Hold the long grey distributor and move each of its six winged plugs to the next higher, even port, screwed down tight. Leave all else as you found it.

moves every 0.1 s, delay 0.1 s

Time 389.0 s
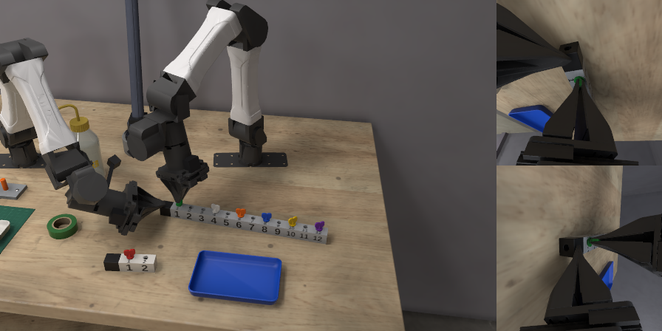C535 R454667463589541520539409513000 L461668460517597484562502578002

L500500499499524500530
L500500499499549500500
L501500499498566500500
L500499500498569500500
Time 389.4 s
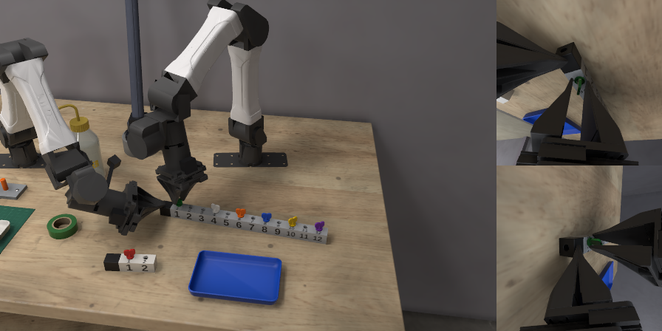C535 R454667463589541520539409513000 L461668460510597479587502550032

L500499500497569500500
L500500499498569501500
L500500499498569501500
L500500500498569501500
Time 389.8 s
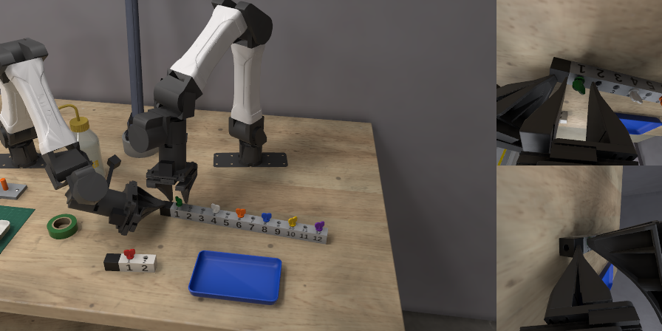C535 R454667463589541520539409513000 L461667460488597477593503463032

L500500500497570501500
L500500500498569501500
L500500500498570501500
L500500500498569501500
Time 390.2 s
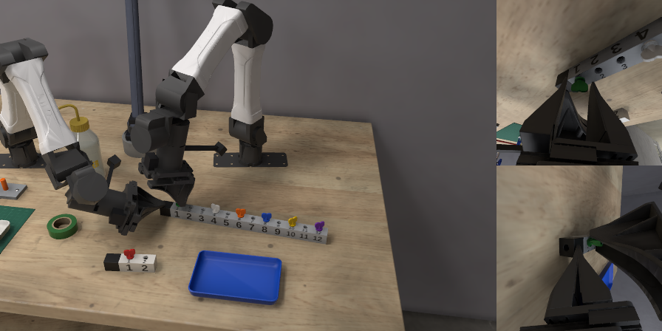C535 R454667463589541520539409513000 L461667460473596493529502404032

L500500499498569501500
L500500499498564501500
L500500499499543501500
L500500500500520500500
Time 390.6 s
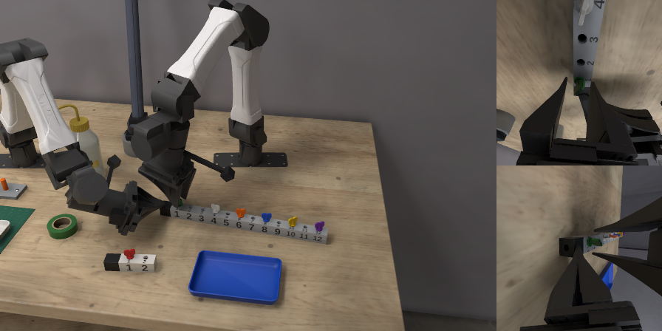C535 R454667463589541520539409513000 L461667460476596514447499415032

hold
L500500500500501500500
hold
hold
L500501500500498500468
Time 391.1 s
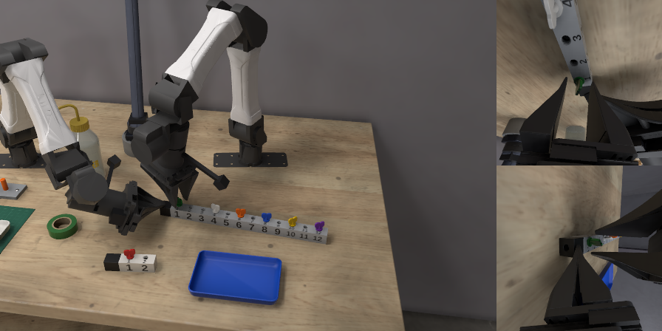C535 R454667463589541520539409513000 L461667460477596516439499421032

L500501500500493500500
L500500500501472500500
L499500501502451500500
L498500501502437500500
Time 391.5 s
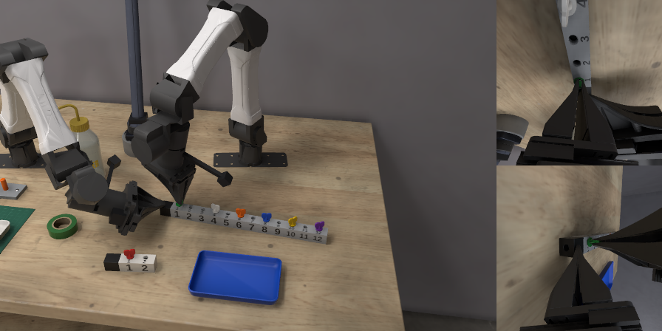C535 R454667463589541520539409513000 L461668460474596512457499410003

L498500500502433500500
L499500500502432500500
L499500500501432500500
L499500499501431500500
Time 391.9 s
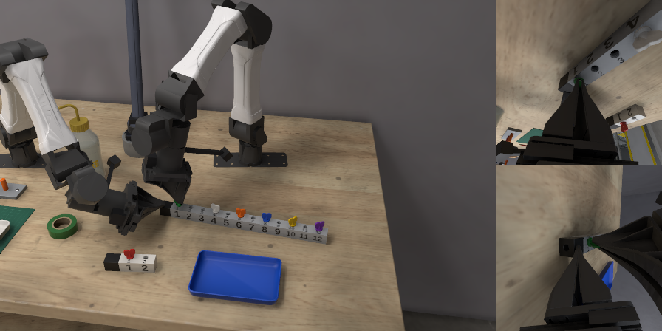C535 R454667463589541520539409513000 L461668460475596488551502414003

L499500499501432500500
L499500499501432500500
L499500499501431500500
L499500499501431500500
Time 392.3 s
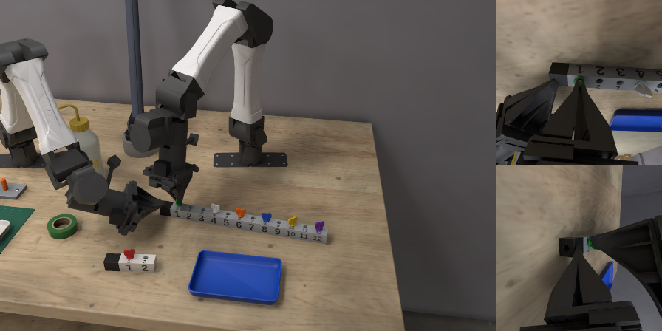C535 R454667463589541520539409513000 L461668460493597475599503484003

L500501498502430499500
L499501499502430499500
L499501499501435499500
L499501499500456499500
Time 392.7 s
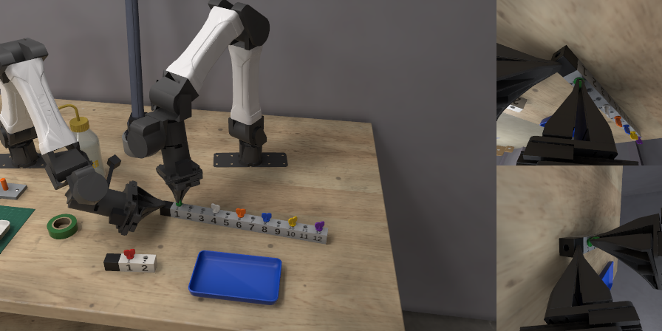C535 R454667463589541520539409513000 L460668460514597482575502567003

L500501499500479500500
hold
hold
L500500499499524500529
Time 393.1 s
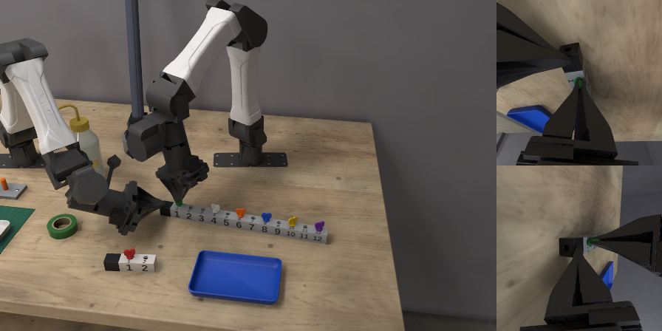C535 R454667463589541520539409513000 L460668460517597485562501579003

L501499499498549500500
L501499499498566500500
L500499499498569500500
L500499499498570501500
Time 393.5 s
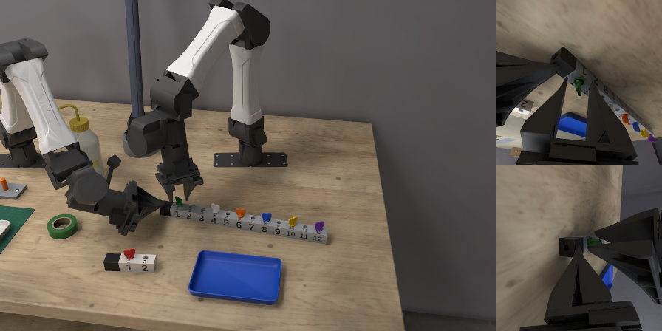C535 R454667463589541520539409513000 L461667460502597476598502519032

L500499499497570501500
L500499499497570501500
L500500500498569501500
L500500500498569501500
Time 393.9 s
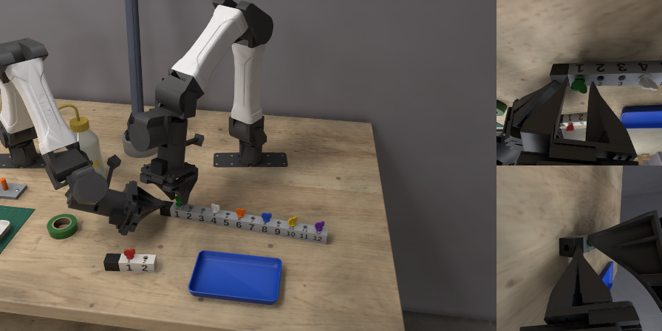C535 R454667463589541520539409513000 L461667460480596482575503434032

L500500500498569501500
L499499500498569501500
L499499500498569501500
L500500499498569501500
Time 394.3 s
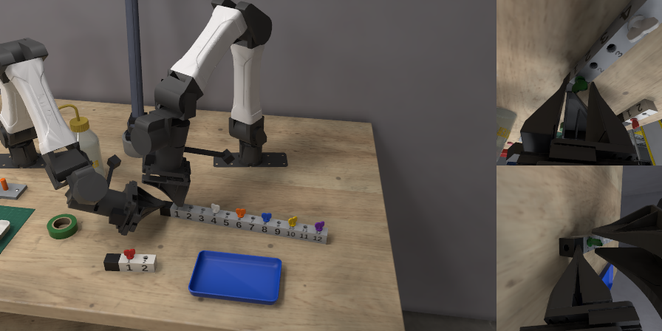C535 R454667463589541520539409513000 L461667460472596502496501400032

L501501499498565501500
L501500500499545501500
hold
L500500500500505500500
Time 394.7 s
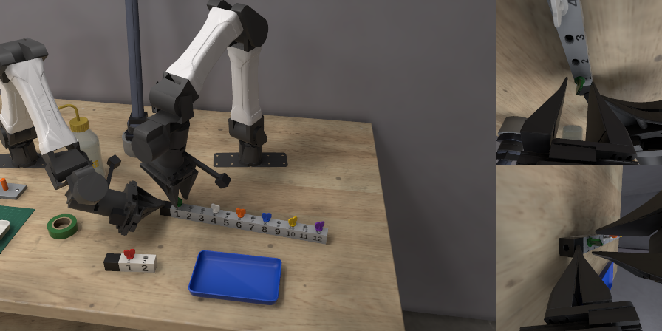C535 R454667463589541520539409513000 L461667460477596516439499421032

hold
L500500500500500500468
L500500500500498500500
L500500499500492500500
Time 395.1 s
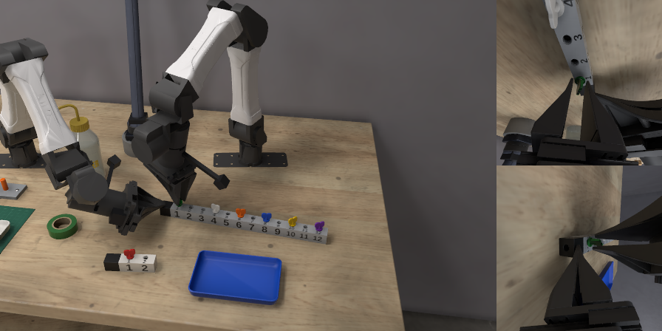C535 R454667463589541520539409513000 L461667460477596516439498421003

L500501501501472500500
L499501501502451499500
L499501501502437499500
L499501500502432500500
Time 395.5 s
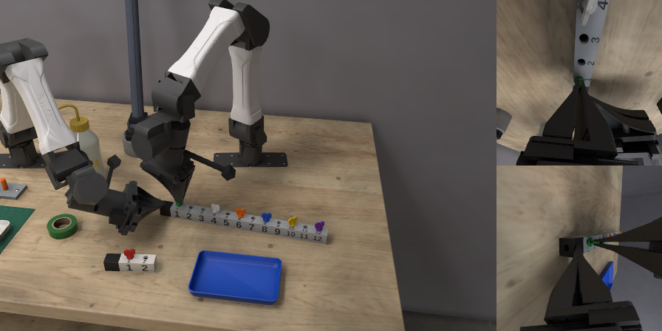C535 R454667463589541520539409513000 L461667460472596504487500401002

L499501500502432500500
L499501500502432500500
L499501499501432500500
L499501499501432500500
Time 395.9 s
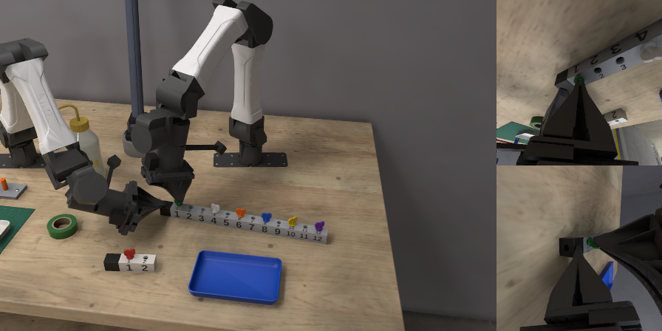C535 R454667463589541520539409513000 L461667460479596483569503427002

L499501499501432500500
L499502498502431500500
L499502498502431499500
L499502498501431499500
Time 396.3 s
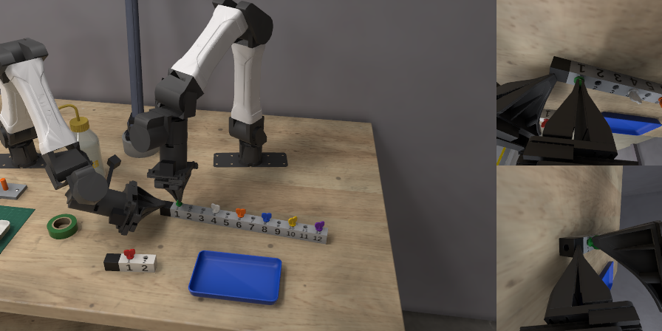C535 R454667463589541520539409513000 L461667460499597476600503507002

L499502498501431499500
L499502499501435499500
L499502499500456499500
L499502499500479500500
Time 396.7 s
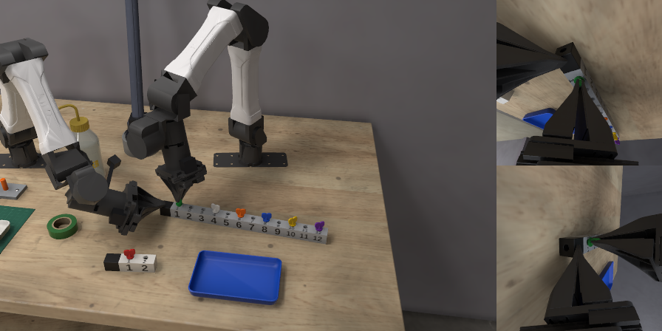C535 R454667463589541520539409513000 L460667460516597483569501573002

hold
hold
L500501499499524500530
L501500498498549500500
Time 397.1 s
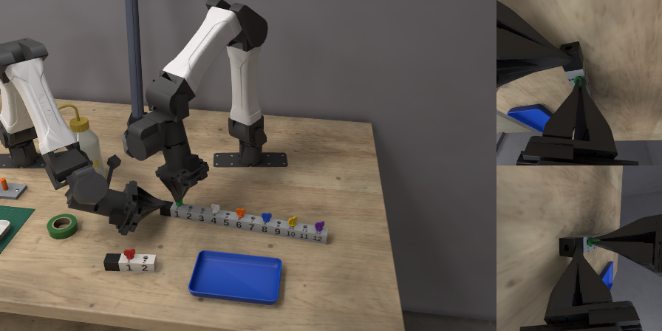C535 R454667463589541520539409513000 L460667460516597483568501574007

L501500499498566500500
L500499499498569501500
L500499500498569501500
L500499500497570501500
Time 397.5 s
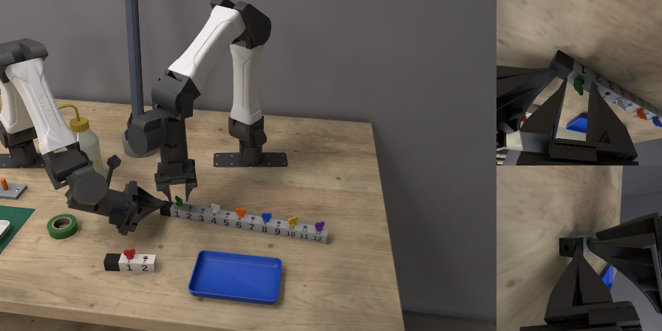C535 R454667463589541520539409513000 L461667460496597476600503496032

L500500500497569501500
L500500499498570501500
L500500499498569501500
L500499499498569501500
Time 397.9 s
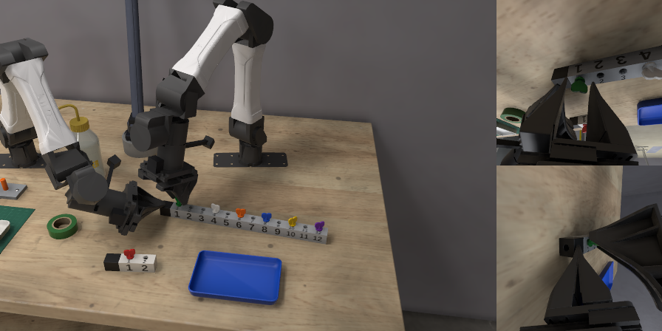C535 R454667463589541520539409513000 L461667460477596486559502419032

L499499500498569501500
L499499500498569501500
L500500499498568501500
L501500499498564501500
